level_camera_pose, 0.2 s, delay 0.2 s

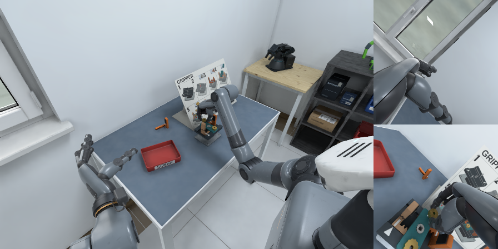R 90 679 833, -1 100 2, -81 -2 58, 8, tips 16 28 123, 25 62 125, 6 44 64, -13 41 58. L -197 378 352, 17 1 98, 97 14 -17, 96, tips 17 13 122, 29 -106 124, 6 -107 125, -18 -107 121. Camera 1582, 0 65 76, 100 0 0
R522670458499600502419498558008t500500500i500500500m500500500r500500500 L451595338517501598597514483096t500500500i500500500m500500500r500500500

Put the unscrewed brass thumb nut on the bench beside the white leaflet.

R522666458499600502418498558000t504515496i499485494
